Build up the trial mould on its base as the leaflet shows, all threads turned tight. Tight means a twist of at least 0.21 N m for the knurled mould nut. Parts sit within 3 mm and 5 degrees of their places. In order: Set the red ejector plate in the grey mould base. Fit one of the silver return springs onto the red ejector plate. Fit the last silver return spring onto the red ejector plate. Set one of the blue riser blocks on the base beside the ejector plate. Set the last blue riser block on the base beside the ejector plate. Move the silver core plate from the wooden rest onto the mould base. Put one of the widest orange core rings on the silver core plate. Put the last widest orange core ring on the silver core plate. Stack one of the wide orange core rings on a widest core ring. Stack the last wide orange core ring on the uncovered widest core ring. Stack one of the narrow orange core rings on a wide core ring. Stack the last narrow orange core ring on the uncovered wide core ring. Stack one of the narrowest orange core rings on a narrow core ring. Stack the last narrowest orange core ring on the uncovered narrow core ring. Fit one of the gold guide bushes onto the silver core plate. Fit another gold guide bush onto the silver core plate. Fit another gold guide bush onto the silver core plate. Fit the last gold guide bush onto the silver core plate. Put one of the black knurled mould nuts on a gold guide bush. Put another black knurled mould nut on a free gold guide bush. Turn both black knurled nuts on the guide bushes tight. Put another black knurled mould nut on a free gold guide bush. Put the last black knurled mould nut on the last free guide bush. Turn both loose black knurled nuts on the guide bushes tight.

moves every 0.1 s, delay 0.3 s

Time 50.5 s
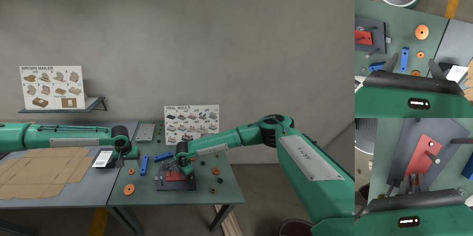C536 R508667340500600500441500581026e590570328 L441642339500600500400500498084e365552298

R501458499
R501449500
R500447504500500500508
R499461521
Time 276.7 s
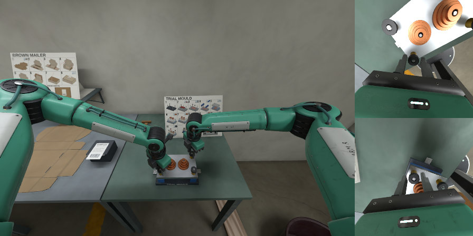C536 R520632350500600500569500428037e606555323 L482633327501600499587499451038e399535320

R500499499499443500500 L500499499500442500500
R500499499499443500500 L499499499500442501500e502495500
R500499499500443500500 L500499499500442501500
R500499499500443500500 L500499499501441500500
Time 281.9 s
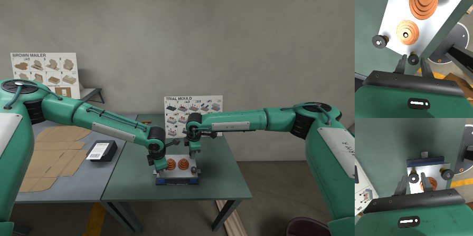C536 R520632350501600500510500400037e606555323 L481633327500600499537499407038e398537320

hold
R500499499500476500500e500498500 L500499499500476500500
R500499499499452500500 L500499499500452500500e501498500
R500499499499443500500 L500499499500443500500
R500499499499443500500 L501499499501443500500e503498501
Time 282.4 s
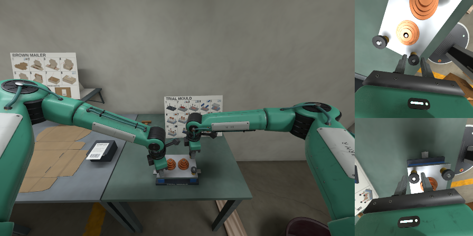C536 R520632350501600500514500401037e606554323 L481633327500600499541499409038e398537320

R500499499500443500500 L500500499500443501500
R500499499500443500500 L500499499500443501500e503497501
R500499499500443500500 L500500499500443500500
R500499499499443500500 L500499499501443500500e502497500
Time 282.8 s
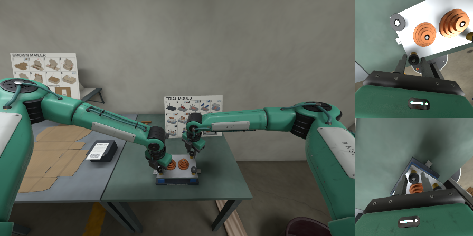C536 R520633350500600500583500444037e606554323 L482633327500600500595499469038e399536320

R500499499499443500500 L499499499500443501500
R500499499500443500500e498499501 L500499499500443501500e502495500
R500499499500443500500 L500499499500443500500
R499499499500443500500 L500499499501443500500e503496500
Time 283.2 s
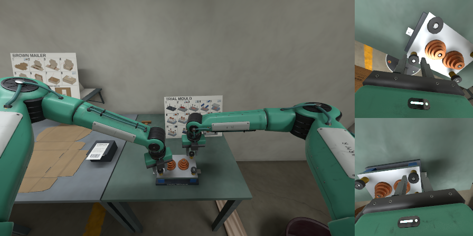C536 R520633350500600500597500526037e606555322 L481633327500600499586500552038e400534320

R500499499499443500500 L500499499500442500500
R500499499499443499500 L500499499500443500500e504496500
R500499499500443500500 L500500499500443501500
R500499499500442500500e499499500 L500499499500443501500e504496501
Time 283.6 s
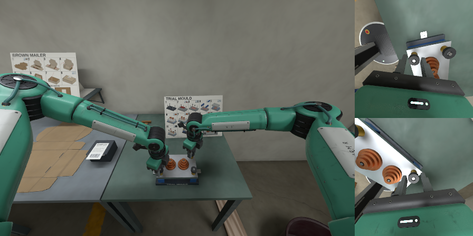C536 R520632350500600500544500590037e606554323 L481633327500600500517500599038e400532320

R500499499499443500500 L500499499500443500500
R500499499499443500500 L500499499500443500500e503496500
R500500499500443500500 L499500498500443500500
R500499499500443500500 L500499499501443500500e505496500
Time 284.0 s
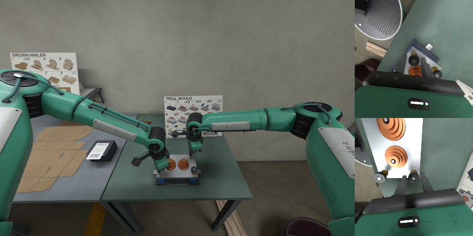C536 R520632350500600500460500592037e606554323 L481633327500600499436500577038e402530320

R500499499499443499500 L500499499501443500500
R500499499499447499463 L500499499500447500462e505495500
R499499499500466500500 L500499499500466500500
R500499499
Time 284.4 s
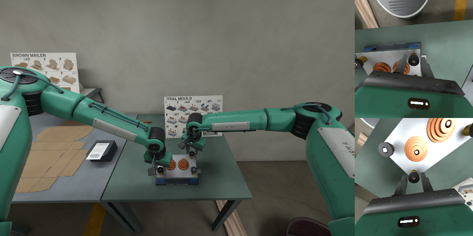C536 R520633350500600500405500530037e606555323 L481633327500600500400500503038e403528319

L500499498500498500500
R500499499500500500500
hold
hold
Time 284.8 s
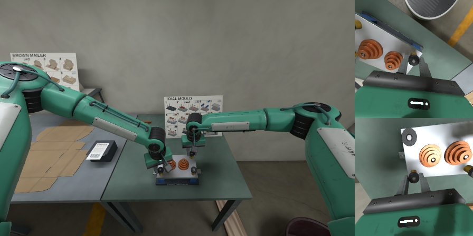C536 R520633350500600500401500490028e606555322 L481633327500600500407500463029e404527319

R501499499500524500500e497497501 L500499498500524500500
R501499499501548500500 L500499498500548500500
R500499499501557500500 L500499499499557500500e495507501
R500499499501557500500 L500499499499558500500
R500499499501557500500 L500499499500558500500
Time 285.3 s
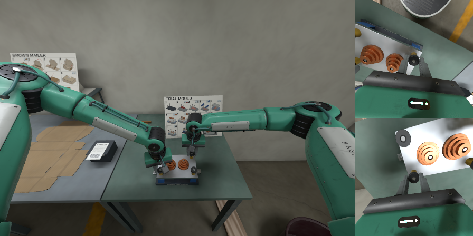C536 R520632350500600500403500524028e606554323 L481633327500600500400500496029e403528319

R500499499501557500500 L500499499500557499500e497506501
R500499499501557501500 L500499498500557499500
R500499499502557500500e500498500 L501499498500557500500
R500499499502557500500 L501499498500557500500e498506501
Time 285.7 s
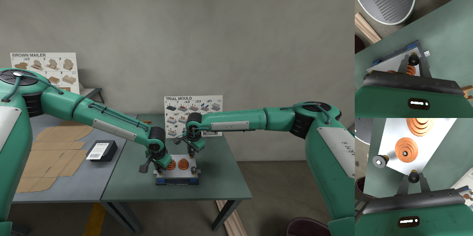C536 R520633350501600500454501589028e606555323 L481633327500600499432501573029e402530319

R500499499502558500500 L501499498500558499500
R500499499502558500500 L501499498500558499500e498505501
R500499500501557500500 L501499498499557500500
R500499500501557500500 L501499498499557500500
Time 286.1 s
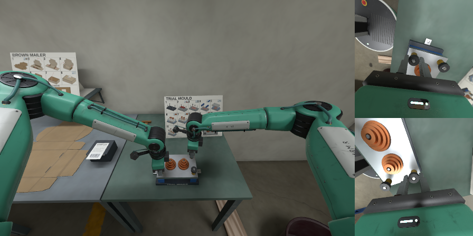C536 R520632349500600500538500593028e606554322 L481633327500600500510500599029e400532320

R500499500502557500500 L501499498499557499500e498505500
R500499500502557499500e498499501 L501499498499557499500
R500499500501557499500 L501498498500558500500
R500498500501557500500 L500498498500558500500
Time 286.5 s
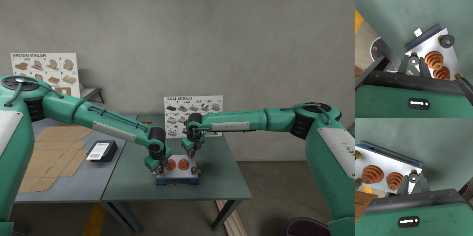C536 R520633349500600500595500532028e606555322 L481634327500600500582500557029e400534320

R501498500501558499500e498499501 L500498497499557500500e498505500
R501498500501558499500 L500498497499557500500
R501498500501557499500 L500498498499557500500e500503501
R501498500501557499500 L500498498499557500500
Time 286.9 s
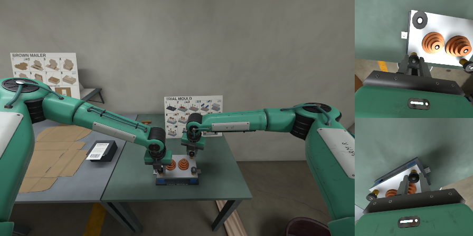C536 R520633349500600500586500450028e606555322 L481633327500600500597500475029e399536320

R501498500501553499510 L500498498500553500510e499502500
R501498500501534500509 L500498498500534499509
hold
hold
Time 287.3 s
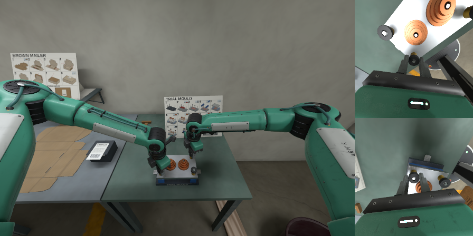C536 R520633349500600500521500402033e606555322 L482634327500600500547500412031e399537320

hold
R500500499500500499500
hold
hold
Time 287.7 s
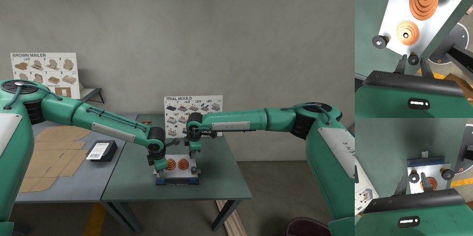C536 R520632350500600500510500401037e606555322 L481633327500600499537499407038e398537320

hold
R500499499500476500500e500497500 L500499499500477501500
R500499499500452500500 L500499499500453501500e503498501
R500499499500444500500 L500499499500443500500
